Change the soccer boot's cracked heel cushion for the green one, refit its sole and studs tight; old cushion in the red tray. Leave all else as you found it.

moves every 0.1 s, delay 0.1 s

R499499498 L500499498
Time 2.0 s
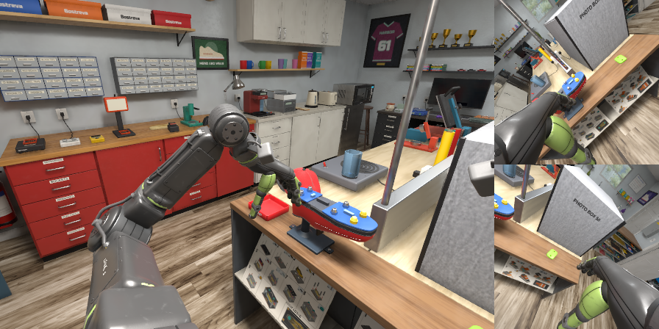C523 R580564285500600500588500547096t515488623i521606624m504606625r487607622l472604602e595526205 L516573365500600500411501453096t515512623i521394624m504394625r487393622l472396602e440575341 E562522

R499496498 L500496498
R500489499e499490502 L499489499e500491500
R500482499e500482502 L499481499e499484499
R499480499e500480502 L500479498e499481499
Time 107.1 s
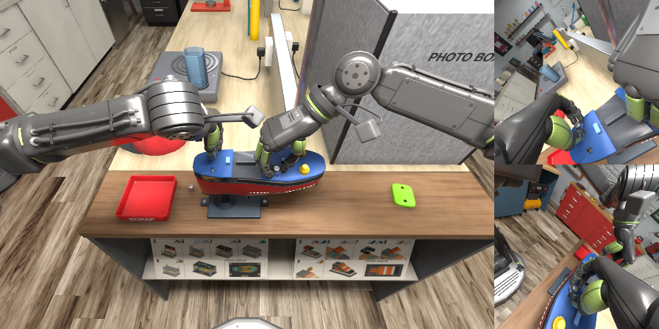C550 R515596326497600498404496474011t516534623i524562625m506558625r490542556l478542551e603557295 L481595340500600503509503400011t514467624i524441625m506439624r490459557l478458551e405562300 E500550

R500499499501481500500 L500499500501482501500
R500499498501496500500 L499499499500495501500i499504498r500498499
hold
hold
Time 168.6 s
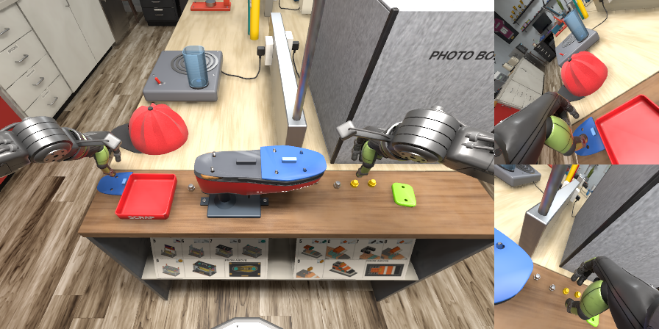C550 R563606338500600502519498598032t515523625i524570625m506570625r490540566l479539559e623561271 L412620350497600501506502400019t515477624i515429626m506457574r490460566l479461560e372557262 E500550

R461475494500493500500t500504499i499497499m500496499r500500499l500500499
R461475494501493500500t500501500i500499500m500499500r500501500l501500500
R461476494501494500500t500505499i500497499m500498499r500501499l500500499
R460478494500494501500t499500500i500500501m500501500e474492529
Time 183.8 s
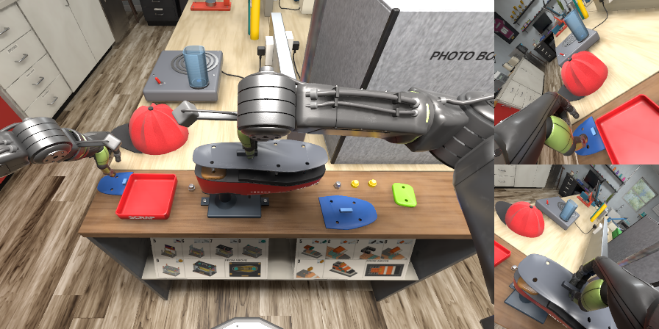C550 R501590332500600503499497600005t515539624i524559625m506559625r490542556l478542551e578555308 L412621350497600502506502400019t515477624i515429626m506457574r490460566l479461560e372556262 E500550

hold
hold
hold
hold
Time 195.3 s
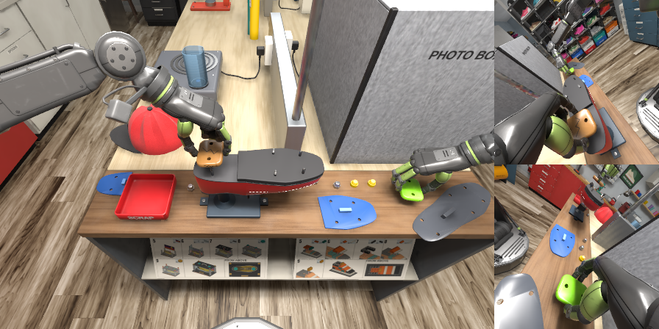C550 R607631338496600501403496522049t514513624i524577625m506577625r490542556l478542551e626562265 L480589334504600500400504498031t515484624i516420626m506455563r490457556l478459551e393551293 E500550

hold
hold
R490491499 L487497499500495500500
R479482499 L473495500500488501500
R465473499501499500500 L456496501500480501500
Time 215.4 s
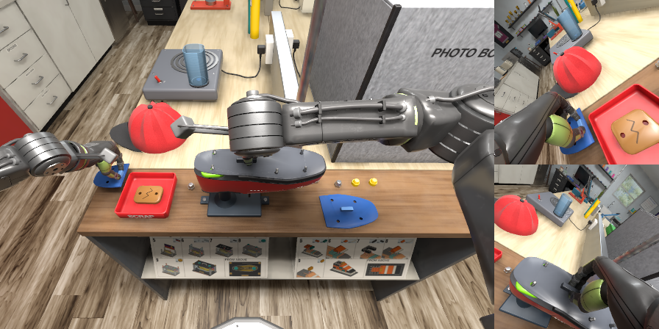C550 R501595333501600507508493599005t515537624i525556626m506558624r490543556l478541551e576552309 L412626349501600503499503400003t516463624i516436625m507455562r490457556l478458551e372559260 E500550

Rt500496500i500504500m500504500 L544465494500500501500
R501497499t500491500i501512499m500510500r500499502l500499501 L550462493
R501494499t500491500i499511500r500500504l500499504 L550462493
R502484498t500494500i499507500m500505501r500499504l500499503 L549462493e518491532
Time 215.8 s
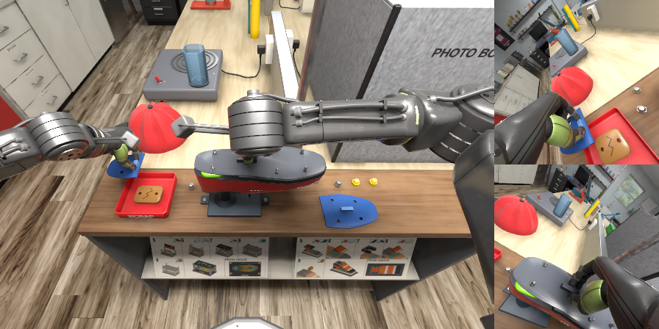C550 R501595333501600507508493599015t515532624i525561626m506563624r490543557l478541551e576552309 L430612347500600504499504400003t516463624i516436625m507455562r490457556l478458551e375558267 E500550

R507475498t500498500i499501500l501499505 L549462493e522488535
R527474496499498500500r500497504l501499504 L550462493e526487537
R548480493499497500500r500498504l501499504 L551463493500500501500e531486539
R562489492499497500500r500499504l500500502 L555467493498499505500e543483544
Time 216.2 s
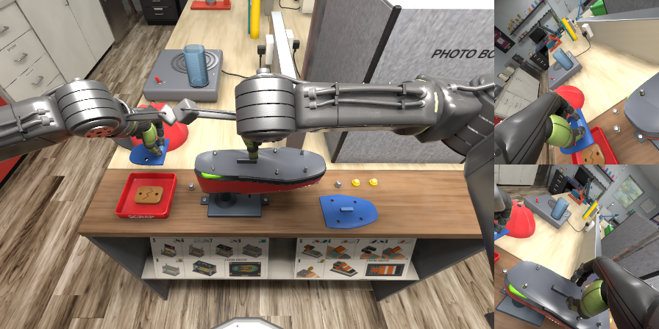C550 R506587332501600507507493600027t515526624i524568626m506568625r490541561l479539557e581548307 L451596344500600504500504400003t516463624i516436625m507455562r490457556l478458551e384554281 E500550

R566496491498496501500l500500501 L558474493497498509500e556480548
R567501491498496501500r500500502l500500501 L559486492498499508500e559485542
R564507491498497500500 L556497492e553493531
R552523493499498500500 L542501493
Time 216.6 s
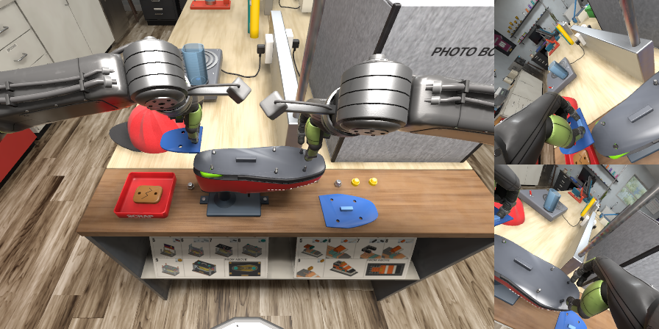C550 R533585329499600505501495600027t515526624i524567626m506568625r490540565l479539559e608548291 L475585341491600501501501400003t516463624i516436625m507455562r490457556l478458551e404546300 E500550

R540544494 L525504495
R531554495500499499500 L511502498
R527558496
R525558496e512513472 L499500499
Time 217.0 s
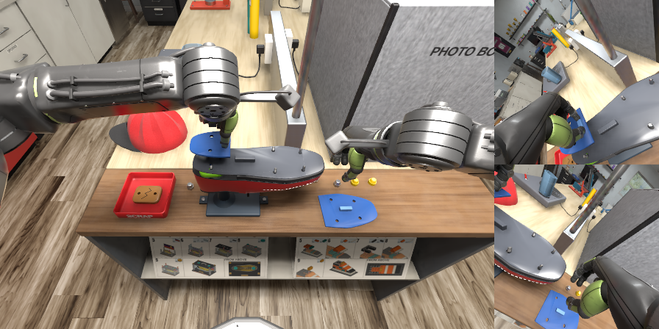C550 R552601327499600503499497600027t515526624i524567626m506568625r490540566l479539560e623556271 L488586340490600501501501400003t516463624i516436625m507455562r490457556l478458551e416546306 E500550

R524554496
R518542496
R511528497
R504513499
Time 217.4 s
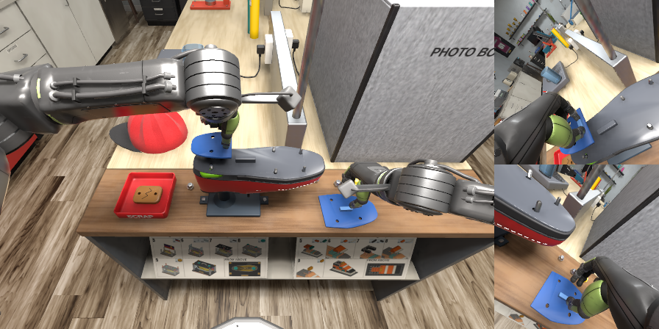C550 R562624326500600503498497600027t515526624i524567626m506568625r490540566l479539560e628561261 L488587340490600501501501400003t516463624i516436625m507455562r490457556l478458551e416546306 E500550

R500504499
hold
hold
hold
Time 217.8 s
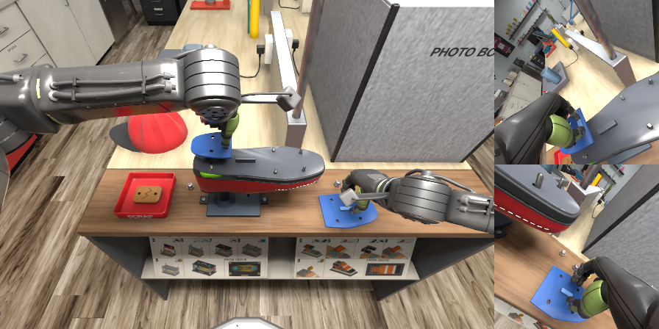C550 R563628325500600503499497600027t515526624i524567626m506568625r490540566l479539560e628562260 L488587340490600501501501400003t516463624i516436625m507455562r490457556l478458551e416546306 E500550

R499508499500499500500 L500499491499501500500
R498518498500498500500 L500500484
R498519498 L499503484499501500500
R499512499 L499506488499501500500
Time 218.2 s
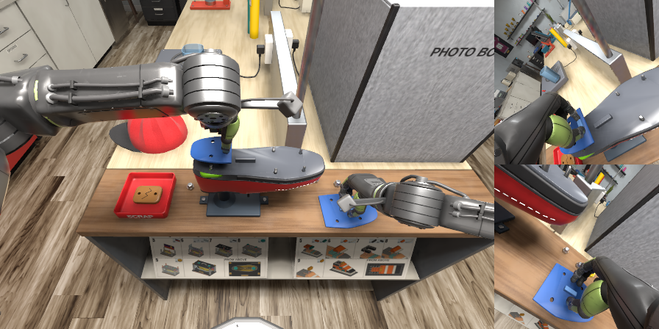C550 R563633325499600503497497600027t515526624i524567626m506568625r490540566l479539560e628564260 L488587336490600500500500400003t516463624i516436625m507455562r490457556l478458551e416546306 E500550

R499506499 L499508493
L499509497500501500500
L499509499
L499508500
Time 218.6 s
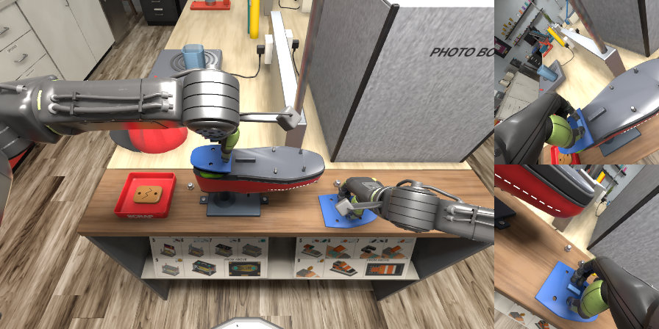C550 R563635325499600503497496600026t515526624i524567626m506568625r490540566l479539560e627565261 L488591334490600499499499400003t516463624i516436625m507455562r490457556l478458551e416548306 E500550

hold
L499501499
hold
Rt501500500
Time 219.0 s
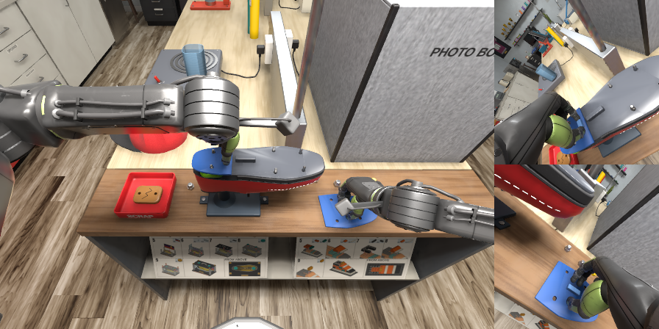C550 R563635325499600503497497600027t515526624i524567626m506568625r490540566l479539560e627565261 L488593334490600499498499400003t516463624i516436625m507455562r490457556l478458551e416550306 E500550

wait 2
R500500500t501505500i500494500m500495500 L499499499t501491498i501509498
R500499500 L499498499t500499500i500501500
Rt500505500i500494500m500494500 L499497500t500502500i500498500
R499499499501499500500t500504500i500496500m500494500 Lt500504500i500496500
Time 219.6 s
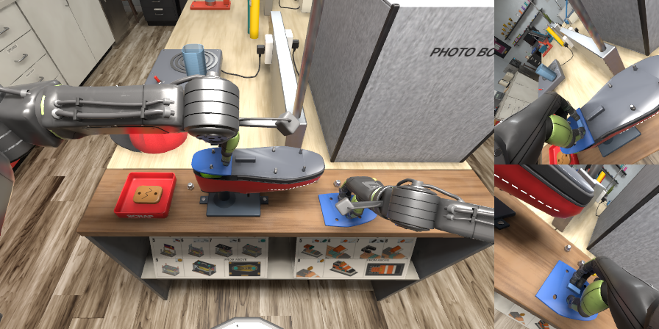C550 R563635326499600503497497600019t515530624i524563626m506563626r490540566l479539560e627565260 L488593334490600499498499400005t516465625i515435625m507455562r490457556l478458551e416550306 E500550

R499499499t500504500i499499499m500494499 L499497499t500512500i500492500m500501503r500501502l500501501
R499499499500500499500t500504500m500500499 L499495498t500512500i500492500m500501506r500500504l500502505
Rt500504500 L499487498t500508500i500498500r500501504l500501504
R499499499500500500500t500504500 L499479499m500500506r500503504l501502504
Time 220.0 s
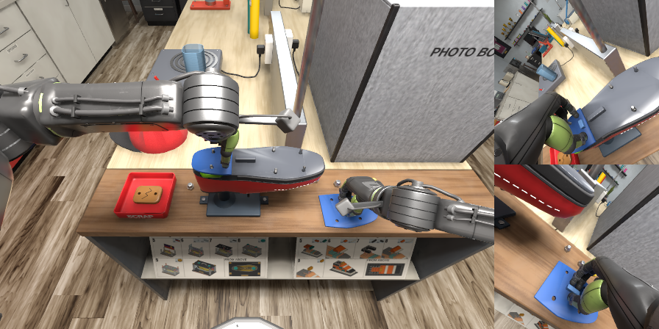C550 R563635326500600503496497600012t515534624i523561625m506560625r490540566l479539560e627565260 L488591334490600499499499400019t516476625i515427625m507456567r490458559l478460554e416549306 E500550

Rt500505500i500501500 L499476500m500500506r500502504l501501504
Rt500505500 L499479500m500501505r500502504l501501504
Rt500505500 L499487499r500500502
Rt500505500i500501501 Lr500500502e501495500
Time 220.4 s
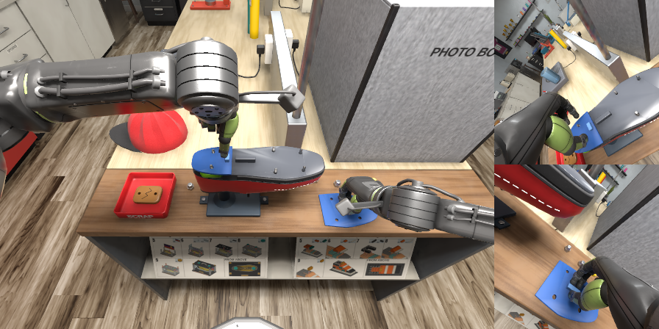C550 R563635326500600503496497600009t516538625i523562625m506562625r490540566l479539560e627565260 L488582334490600499498499400019t515477625i515429625m507457573r490460564l479461558e416545306 E500550

R499498499t500505498i500497499m500497499r500500499l500500499 L499499499l500500501
R499497499t501511495i499493498m500493498r500500497l500500497 L499499499
R499496499t501516492i499490496m499490496l501500497 Lr500500501
R499493500i499492497m499492496r500500497
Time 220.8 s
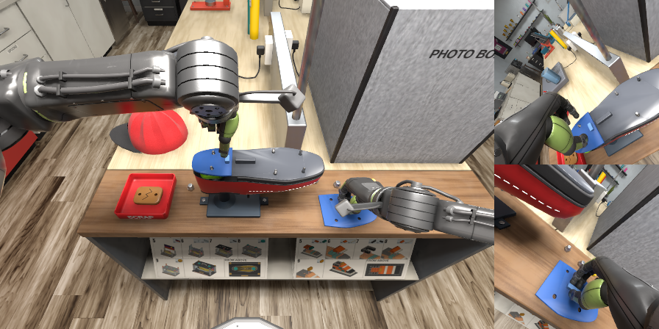C550 R563636325500600503496497600006t516540624i523562625m507561625r490540564l478539558e627565260 L488583334490600499498499400019t515477625i515429625m507457574r490460565l479461559e416544306 E500550

R499492499t501517494m499492497r500500497l501501497
R499491499r500500497
R499490499r500500497
R500490500t502516493i499492498r500500497l500500498
